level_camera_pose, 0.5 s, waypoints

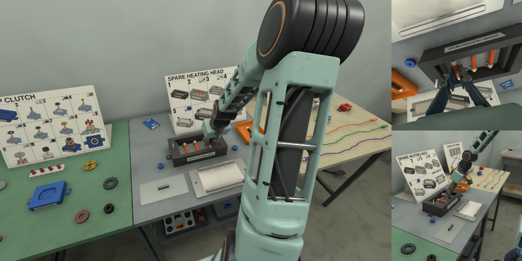R 59 592 579, -12 91 39, -96 0 -30, 13. Base. Camera 650, 0 67 74, 100 0 0
R515648395488591539404500470013 B500500500

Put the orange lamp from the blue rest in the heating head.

R514653395488591539404500470009
